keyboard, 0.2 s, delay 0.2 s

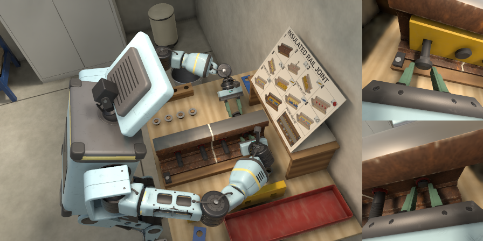R 151 1221 797, -19 58 79, 97 0 23, 29. L 118 1220 945, 18 65 -74, -97 -1 -25, 42. Base. Camera 1316, -9 79 60, 99 12 0

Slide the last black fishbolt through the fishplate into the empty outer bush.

L> d2 r4 s9 i2 x14
